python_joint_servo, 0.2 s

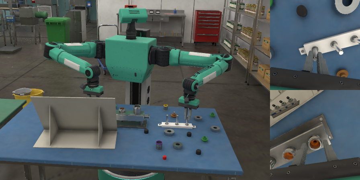R joints 99 22 -102 100 -84 79 -104, 556 -34 953, 1 0 -100, 0 -100 0, 42. L joints 87 94 -98 121 84 -80 17, 397 502 899, 0 0 -100, -17 -98 0, 11. Torso joints 614. Base. Camera 1953 748 1634, -88 -33 -34, -36 93 2
right.servo_j([1.724, 0.392, -1.789, 1.743, -1.465, 1.386, -1.816])
right.gripper.move(0.042)
left.servo_j([1.514, 1.646, -1.703, 2.115, 1.472, -1.403, 0.303])
left.gripper.move(0.011)
torso.move(0.614)
base.move(0.000, 0.000, 0.000)

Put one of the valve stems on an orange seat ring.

right.servo_j([1.739, 0.396, -1.779, 1.754, -1.450, 1.399, -1.810])
left.servo_j([1.529, 1.651, -1.695, 2.119, 1.483, -1.422, 0.300])
left.gripper.move(0.000)
torso.move(0.610)
